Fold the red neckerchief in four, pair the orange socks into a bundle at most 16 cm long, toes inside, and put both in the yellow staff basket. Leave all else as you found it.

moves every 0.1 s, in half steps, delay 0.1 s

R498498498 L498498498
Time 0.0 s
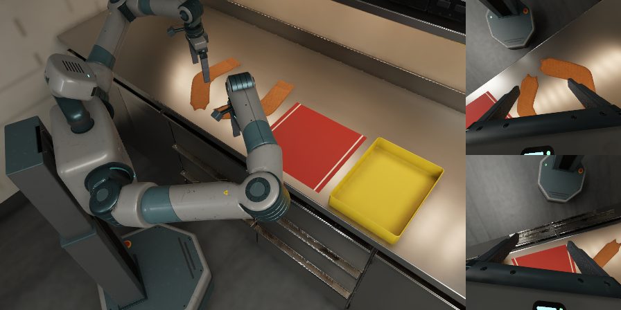C551 R492738449500600500462500592128e502684366 L450740556500600500461500592128e377686597

B501498502
B503491506
B506482511
B510472517
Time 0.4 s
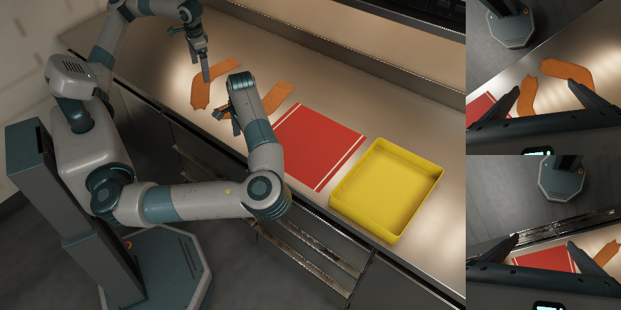C551 R493738449500600500460500592128e504684365 L449740556500600499460501592128e377686596

B514464522
B516457527
B518451531
B521446535
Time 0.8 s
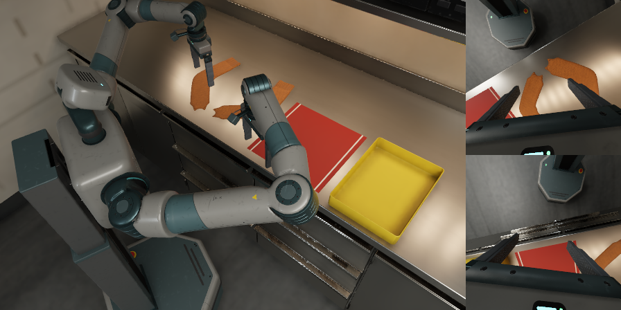C551 R503738445500600500455500589128e519684363 L453740550500600500455500589128e377686585

B523442538
B524439540
B525437541
B525437541
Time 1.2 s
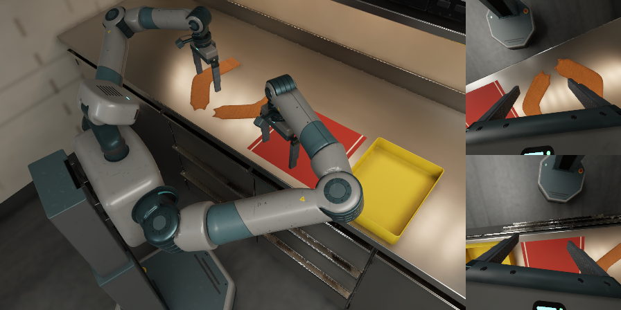C551 R522738442500600500444500583128e545684363 L459740539500600500444500583128e379686567

B524437540
B523439538
B522443537
B520448534
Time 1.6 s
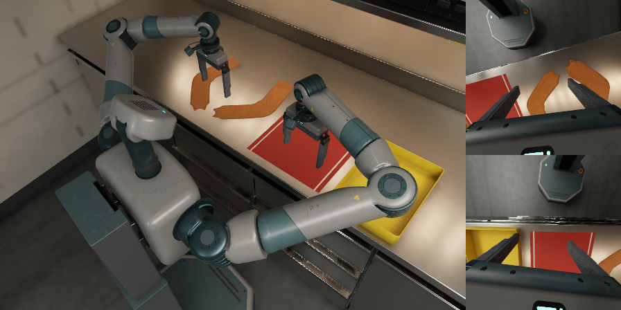C551 R540738441500600500434500575128e574684365 L467740529500600500434500575128e383686547

B518454530
B515460526
B512468521
B509476515
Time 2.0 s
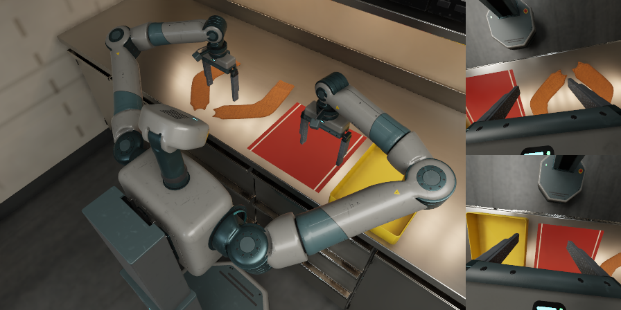C551 R554739441500600500428500569128e595684369 L473740523500600500428500569128e388686533

B506484510
hold
hold
hold
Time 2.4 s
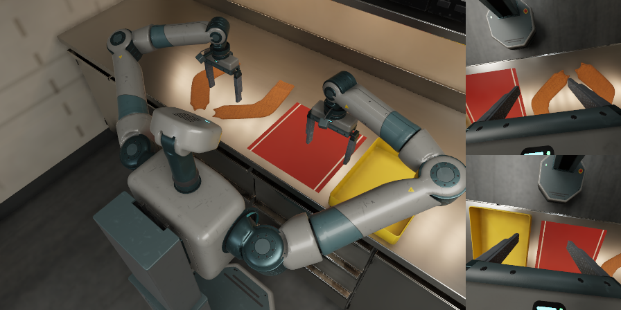C551 R558739442500600500426500567128e602684371 L475740521500600500426500567128e390686528

hold
hold
hold
hold
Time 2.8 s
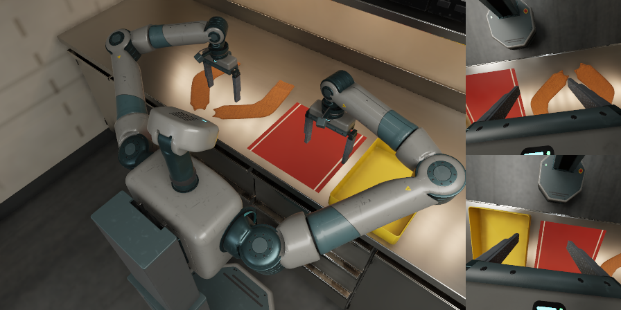C551 R557738442500600500426500567128e602684371 L474740522500600500426500567128e390686528

hold
hold
R507508507500516500500 L517506497500516500500
R517518516500532500500 L535516497500532500500
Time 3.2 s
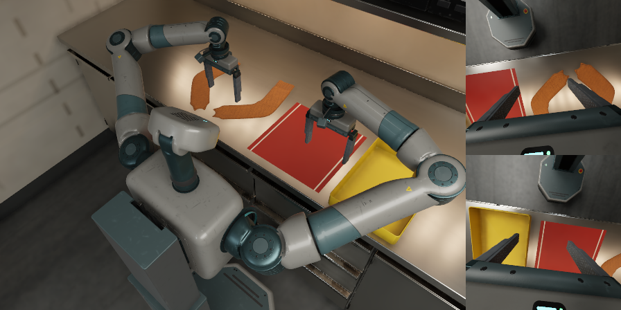C551 R557738442500600500426500567128e602684371 L474740522500600500426500567128e390686528

R524526523500542500500 L552524496500542500500
R525526526500546500500 L556524497500546500500
R524526525500546500500 L554524495500546500500
R522524525500546500500 L550522494500546498500
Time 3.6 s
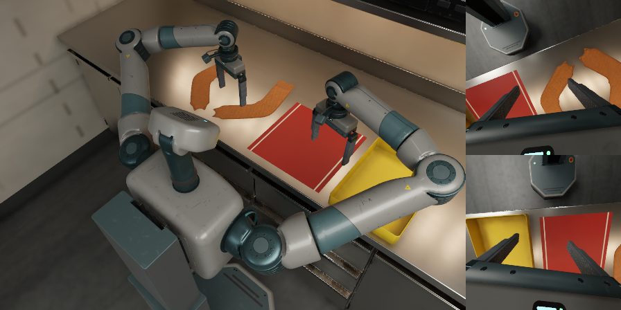C551 R561743446500600499446500584128e602685373 L483744522499600499446500584128e398687530

R520524522500546498500 L548522495500546498500
R522522523502546498500e498504510 L548522495500546498500e550508506
R522524523502546498500 L550522496502546498500
R524524523502546500500 L550522496502546498500
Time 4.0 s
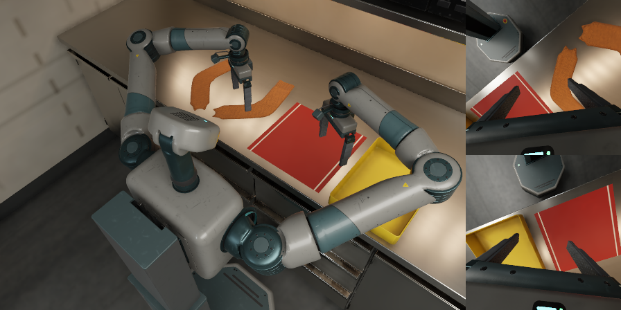C551 R565747451500600499472501596128e602687375 L491748521500600499471501596128e406689531

R522522523500546500500 L550522496500546500500
R522522523500546500494 L548522495500546500494
R522524523500546498500 L547522497500546500500
R522524523500546498489 L549522498500546498485
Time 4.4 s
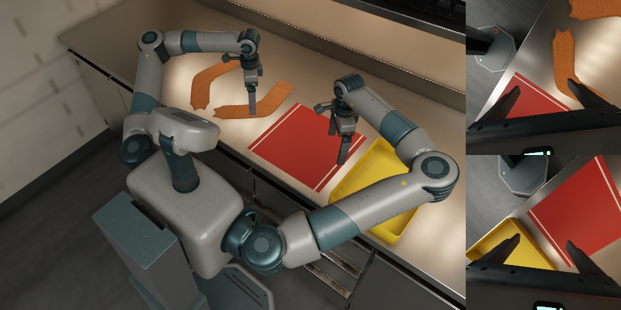C551 R570752455500600499500501600122e602688377 L500752520499600499500501600122e415691532

R522524523500546498500 L550522496500546498500
R524524525502546500482 L552524496500546498482e553510498
R523526527502546500500 L552524496502546498500e558512497
R523526527502546500477 L554524497502546498476e556516497
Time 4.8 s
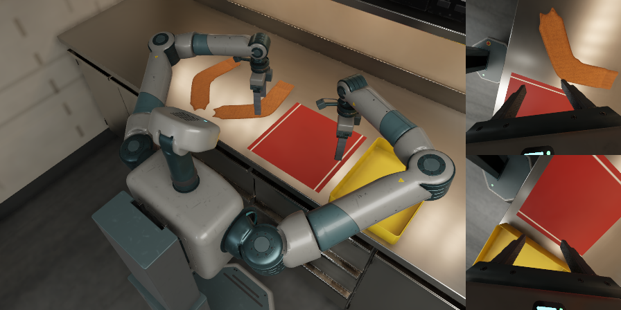C551 R574756460500600499528501596093e601690379 L509757520500600499528501596093e424694532

R525528527500546498500 L556526495500546498500e560520496
R525528527500546498476 L556528497500546500477
R525528527500546498500 L558526497500546500500
R525526526502544500500 L554524497500544500500
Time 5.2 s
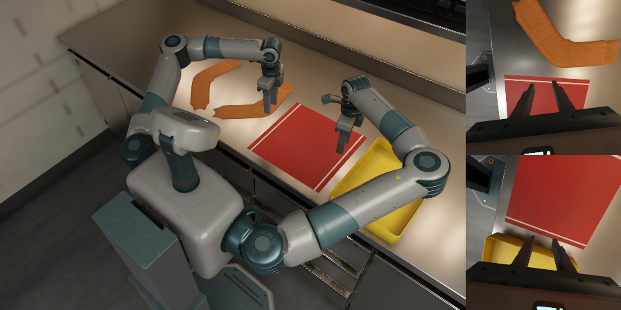C551 R578761464500600499551501586046e601692383 L518761520500600500551501586046e434696531

R517518518502530500500 L538516495500530498500
hold
hold
hold
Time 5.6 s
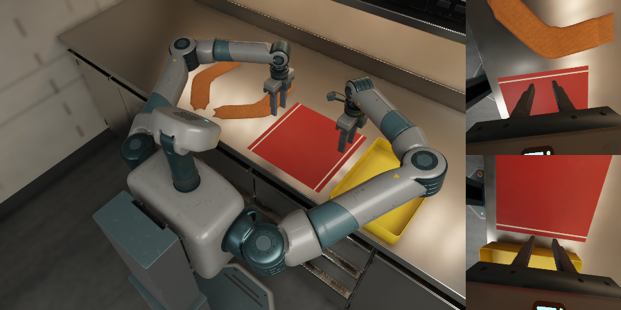C551 R582765468499600500567501574046e600694385 L526765519500600499567501574046e441699530

hold
hold
hold
R498498498
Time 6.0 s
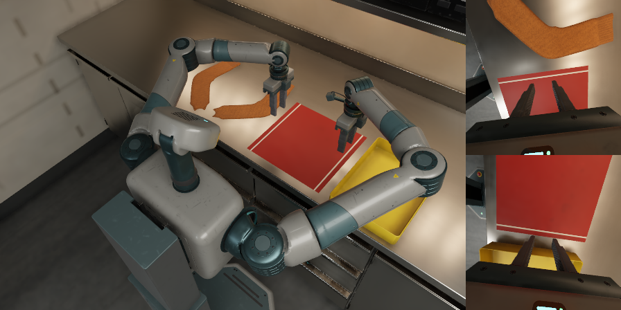C551 R581765468500600500567500574046e600694385 L525765519500600500567500574046e441699530

R496496497
hold
R498496498
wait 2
R496542497e500520508 L497542495
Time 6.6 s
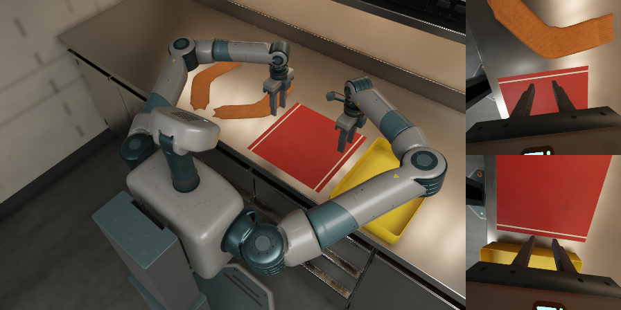C551 R581765468500600500567500574046e600694385 L525765519500600500567500574046e440699530

R493584496e502538513 L495582495
R493606496e504554513 L493604495
R494594499 L494592499
R496572497 L496572497
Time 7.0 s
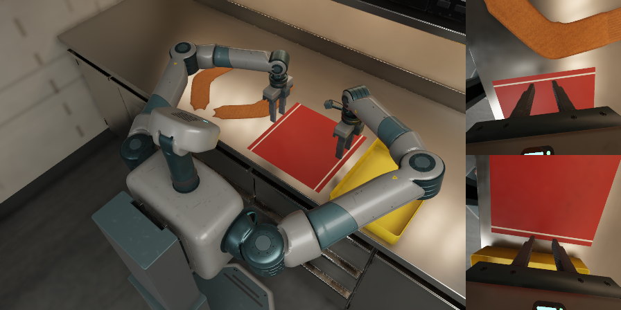C551 R581776468500600500567500574046e601699386 L525776519500600500567500574046e440705531

R496554497 L497554495
R496530497 L499530496
R498514498 L498512498
hold
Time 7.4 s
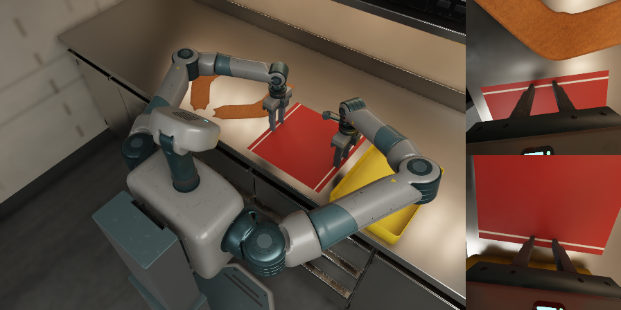C551 R580787468500600500567500574046e601705386 L525786519500600500567500574046e440711531

hold
R477506471 L477506473
R456506446 L456506446e470494506
R440506425 L437506426e460496508
